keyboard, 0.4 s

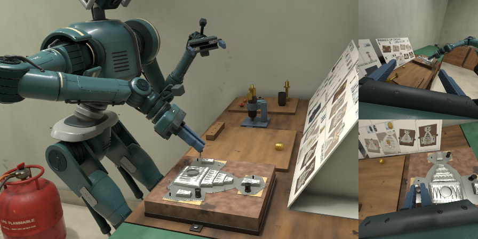R 27 348 854, 72 68 -14, -19 0 -98, 12. L 98 170 1366, 13 7 -99, -99 12 -12, 110. Base. Camera 448, -2 31 95, 100 7 0

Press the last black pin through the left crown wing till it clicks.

R> d36 f9 s6 q1 x12
